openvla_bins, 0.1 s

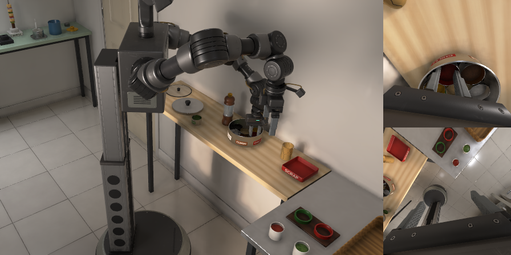R 273 -17 1349, -4 84 54, 0 54 -84, 110. L 335 39 2049, -4 84 55, -100 0 -8, 31. Base. Camera 1185, 4 -84 -54

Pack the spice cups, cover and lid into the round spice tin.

128 128 128 128 128 128 255 128 130 129 128 128 128 80 128 128 128
